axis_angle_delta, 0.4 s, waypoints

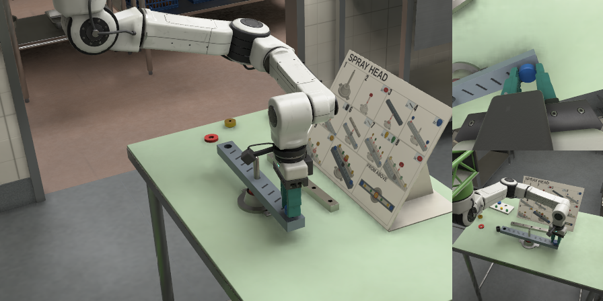R 618 -387 83, 0 -1 -100, -20 -98 1, 28. Base. Camera -1 -1539 935, 34 81 -47, 91 -41 -6

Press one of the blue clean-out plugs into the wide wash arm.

position: 0.0 0.1 -1.4; rotation: 1.00 -0.07 0.05 0.4; gripper: 1.8
base: 0.0 0.0 0.0
